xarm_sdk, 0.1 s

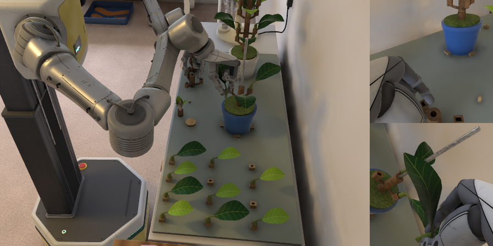R 608 -186 275, 13 -31 -94, 90 43 -2, 0, tips 17 39 133, 17 62 135, 7 48 68, -12 46 60. L 504 177 73, -16 -44 -89, -94 34 0, 23, tips 14 -24 134, 16 -78 136, 7 -47 80, -11 -43 71. Base. Camera 509 -1104 998, -2 73 -68, 100 2 -1
right.set_servo_cartesian([608.4, -186.2, 275.0, -178.9, 19.8, 116.0])
right.set_gripper_position(0)
right.move_thumb(16.8, 39.3, 133.4)
right.move_index(17.3, 61.7, 134.8)
right.move_middle(7.2, 48.5, 67.7)
right.move_ring(-11.5, 46.3, 60.3)
left.set_servo_cartesian([504.1, 177.1, 72.8, 180.0, -27.6, -109.9])
left.set_gripper_position(186)
left.move_thumb(14.2, -23.7, 133.8)
left.move_index(16.1, -78.0, 135.8)
left.move_middle(7.0, -47.2, 79.7)
left.move_ring(-10.6, -43.3, 71.2)
base.move(0.0, 0.0, 0.0)

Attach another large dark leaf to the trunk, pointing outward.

right.set_servo_cartesian([603.7, -116.4, 271.1, -178.6, 18.3, 136.6])
right.move_thumb(16.6, 46.5, 131.7)
right.move_index(18.9, 54.4, 132.8)
right.move_middle(7.2, 48.5, 67.5)
right.move_ring(-11.5, 46.4, 60.3)
left.set_servo_cartesian([504.2, 177.1, 72.7, 180.0, -27.7, -109.9])
left.move_thumb(13.4, -23.2, 134.1)
left.move_index(16.1, -77.2, 135.9)
left.move_middle(7.0, -47.3, 80.0)
left.move_ring(-10.6, -43.6, 70.7)
base.move(0.1, 0.1, 0.0)
